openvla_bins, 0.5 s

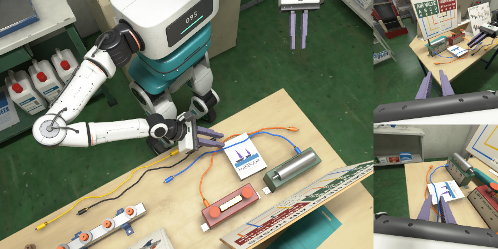R 116 56 1128, 81 20 55, 6 90 -42, 24. L 393 -279 1134, 3 99 15, -100 2 7, 24. Base. Camera 1136, -7 -42 -91

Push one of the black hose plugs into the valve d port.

89 130 130 125 111 90 48 128 128 128 128 128 128 48 128 128 128
